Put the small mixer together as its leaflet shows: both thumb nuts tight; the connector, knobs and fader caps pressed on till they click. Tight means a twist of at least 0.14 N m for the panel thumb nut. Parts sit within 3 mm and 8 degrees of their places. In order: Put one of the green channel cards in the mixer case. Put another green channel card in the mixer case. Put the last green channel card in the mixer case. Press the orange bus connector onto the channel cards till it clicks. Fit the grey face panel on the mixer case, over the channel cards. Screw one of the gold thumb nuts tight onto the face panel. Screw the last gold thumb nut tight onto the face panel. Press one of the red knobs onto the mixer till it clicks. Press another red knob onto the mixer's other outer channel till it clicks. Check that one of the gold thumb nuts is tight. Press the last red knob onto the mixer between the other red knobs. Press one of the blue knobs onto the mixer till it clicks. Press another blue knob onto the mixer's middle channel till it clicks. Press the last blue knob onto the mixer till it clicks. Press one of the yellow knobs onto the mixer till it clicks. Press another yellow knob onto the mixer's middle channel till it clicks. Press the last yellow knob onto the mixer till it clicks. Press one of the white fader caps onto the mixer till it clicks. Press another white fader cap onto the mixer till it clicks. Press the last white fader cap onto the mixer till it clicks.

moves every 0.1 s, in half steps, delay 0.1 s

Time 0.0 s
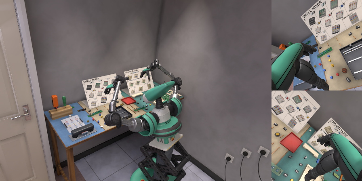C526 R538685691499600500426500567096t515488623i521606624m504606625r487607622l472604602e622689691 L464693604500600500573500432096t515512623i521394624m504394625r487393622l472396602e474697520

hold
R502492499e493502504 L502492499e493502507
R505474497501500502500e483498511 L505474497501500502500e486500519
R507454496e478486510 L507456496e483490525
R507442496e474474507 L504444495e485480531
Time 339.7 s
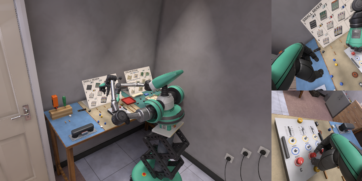C526 R472751646500600500492500400005t515533624i516562626m506544567r490542560l479540554e551703687 L449693606500600500564500423014t515474624i515432625m506456574r490460566l479461559e486694523

R500496500t500498500i500502499 L472568527500542500500
R500488500t500497500i500502500 L463594536500556500500
R501474502t500496500i499504500 L456612543500566500500
R510450512498508501500m500500502r500500502l500500502e515470523 L454620547500570500500
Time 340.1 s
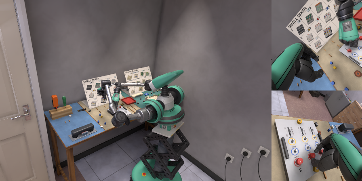C526 R472749646500600500492500400008t515531624i516564626m506544568r490542560l478540555e551702687 L443708612500600499537499407015t515474624i515432625m506456574r490460566l479461559e485698523

R524432525498516501500t500498500m500499504e535458547 L453622549503572501500
R549424554500534500500m500500505e572452585 L457622547503570501500
R571430576499548498500t500499500m500499503r500500502l500500502e603458605 L461620542501562502500
R584438593497558499500m500500502e626460607 L474610529500546500500
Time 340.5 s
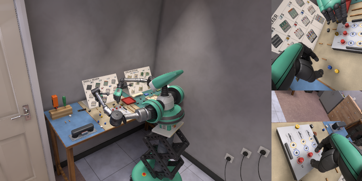C526 R478736653500600501476500403012t515528624i515567626m506543572r490542562l478540557e558695696 L434733622501600500489500401015t515474624i515432625m506456574r490460566l479461559e479703533

R589444597497560499500m500500502r500500502e636460588 L485594517501528502500
R591446596499562498500r500499501e643462570 L493568504
R591446593499562498500m500501501r500499501l501499501e638468551 L498540501
R590448594499560498500e636472533 L500516500
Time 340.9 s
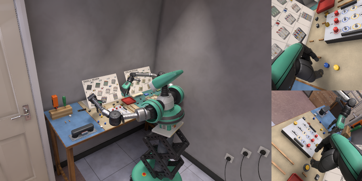C526 R495725672499600500438499422012t515528624i515567626m506543574r490541565l478540558e585687715 L431750625500600500472500404015t515474624i515432625m506456574r490460566l479461559e476710541

R588450595499560498500r500499501e635478520 L502506499498500501500
R587450598499562498500
R587448598499562498500 L500498500
R587448598501562497500
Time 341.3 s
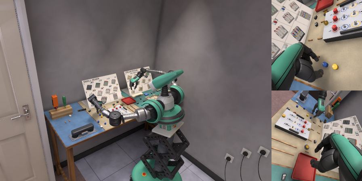C526 R513715692499600499411499455013t515528624i515567626m507544574r490540566l479539559e612683720 L431752625500600500472500404015t515474624i515432625m506456574r490460566l479461559e476710541

R588448595501560497500e595508488
R588448595501562497500e583508484
R587448598501562497500e573514484
R587448598500562496500e560516485
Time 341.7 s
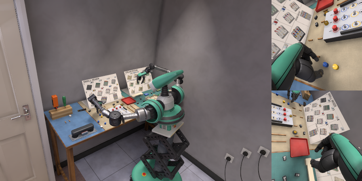C526 R531705711499600500400499497013t515528624i515567626m507544574r490540566l479539559e633685718 L431751625500600500472500404015t515474624i515432625m506456574r490460566l479461559e476710541

R585450598499560498500
R577454586501554497500
R566464572501544497500
R545472552501532497500
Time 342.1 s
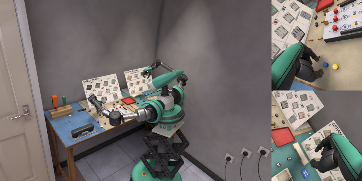C526 R547696728499600499407499536013t515528624i515567626m507544574r490540566l479539559e644689716 L431751625500600500472500404015t515474624i515432625m506456574r490460566l479461559e476710541

R526482533501520497500
R513490516501510497500
R503496505
hold
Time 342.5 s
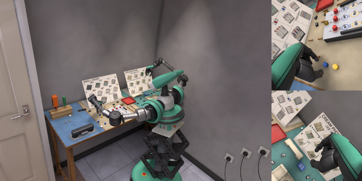C526 R552693734499600499412500548013t515528624i515567626m507544574r490540566l479539559e645690715 L431751625500600500472500404015t515474624i515432625m506456574r490460566l479461559e476710541

hold
L503502501
L506506501
L508516502
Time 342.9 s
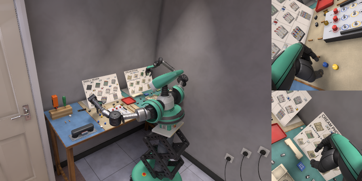C526 R552693734500600499412500547013t515528624i515567626m507544574r490540566l479539559e645689715 L431752625500600500472500404015t515474624i515432625m506456574r490460566l479461559e476710541

L509524503
L508530502502500499500
L506530501
L500522500
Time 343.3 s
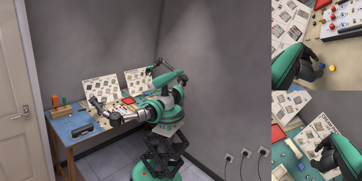C526 R552693734500600499412500547013t515528624i515567626m507544574r490540566l479539559e645689715 L433757626500600500472500404015t515474624i515432625m506456574r490460566l479461559e477711540

L500514500
hold
hold
hold
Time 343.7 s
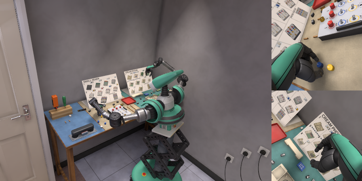C526 R552693734500600499412500547013t515528624i515567626m507544574r490540566l479539559e645689715 L433759626500600500472501404015t515474624i515432625m506456574r490460566l479461559e477713540

hold
Lt500497500i500503500
Lt500495500i500505500
Lt500495500i500505500
Lt500495500i500505500
Lt500496500i500505500
